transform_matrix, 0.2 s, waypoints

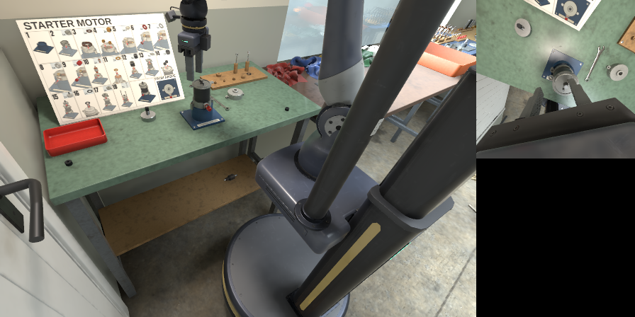R 444 237 1024, 1 1 -100, 68 -73 0, 54. Base. Camera -227 519 1353, 59 -43 -69, -51 -85 9
matrix: 0.734 0.679 0.006 0.444 0.679 -0.734 0.012 0.237 0.013 -0.005 -1.000 1.024; gripper: 0.054
base: 0.000 0.000 0.000

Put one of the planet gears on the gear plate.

matrix: 0.677 0.735 0.019 0.436 0.734 -0.677 0.047 0.291 0.048 -0.018 -0.999 1.008; gripper: 0.025
